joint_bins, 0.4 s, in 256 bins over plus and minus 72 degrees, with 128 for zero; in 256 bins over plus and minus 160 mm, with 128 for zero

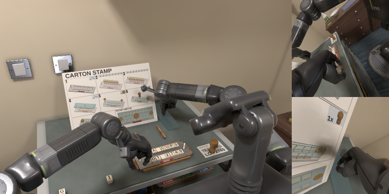R joints 114 9 -119 53 80 -76 90, 709 -155 33, 0 0 -100, 72 -70 0, 0, tips 15 37 124, 17 55 126, 6 44 66, -10 40 58, -21 40 53. L joints 124 59 -98 126 121 -59 -23, 358 122 110, 0 0 -100, -7 100 0, 15, tips 15 -25 124, 15 -68 125, 7 -43 74, -10 -40 66, -21 -40 59. Torso joints 186. Base. Camera -158 330 723, 78 -34 -52, -38 -93 4

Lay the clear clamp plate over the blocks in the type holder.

137 132 129 137 131 123 129 0 128 125 129 127 131 129 128 129 127 127 129 129 128 129 128 128 128 128 128 128 128 128 40 128 128 128 128 128 128 128 128 128 128 128 128 128 128 128 129 128 128 128
